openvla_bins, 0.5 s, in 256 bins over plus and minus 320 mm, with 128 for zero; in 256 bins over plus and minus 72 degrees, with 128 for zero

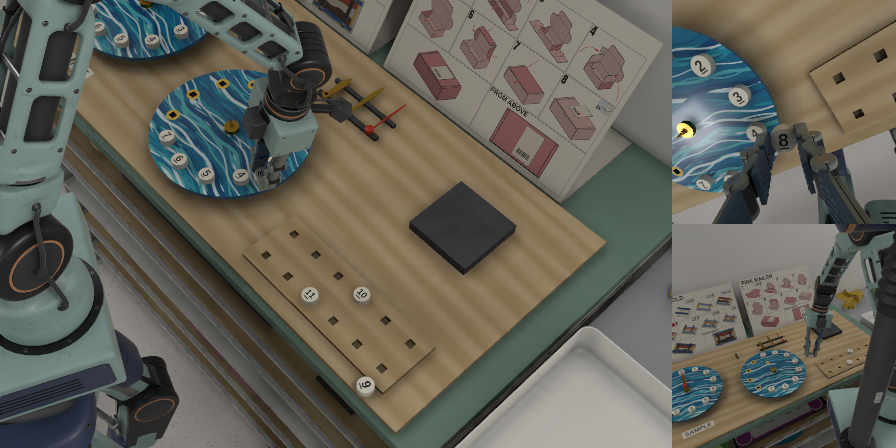R -110 -82 1348, -24 45 86, 39 86 -34, 24. Base. Camera 1192, 0 -56 -83

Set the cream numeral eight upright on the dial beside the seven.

91 96 152 126 126 101 0 128 128 128
